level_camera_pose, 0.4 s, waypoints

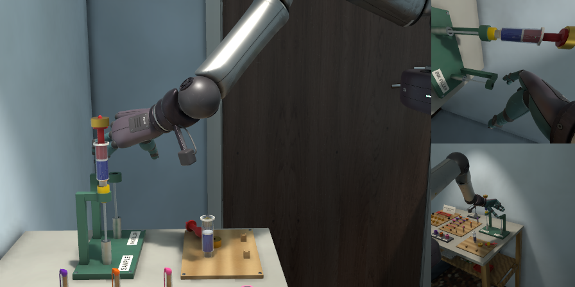R -185 258 1110, -23 61 76, -96 -3 -27, 96, tips 16 -11 123, 23 106 124, 5 103 125, -10 40 66, -21 39 60. Base. Camera 446, 0 21 98, 100 1 0
R454565527477561576404497473096t500500500i500500500m500500500r500500500l500500500 B500500500

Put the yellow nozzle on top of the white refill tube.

R456563528477562575404497473086t500514502i500488502m501493500
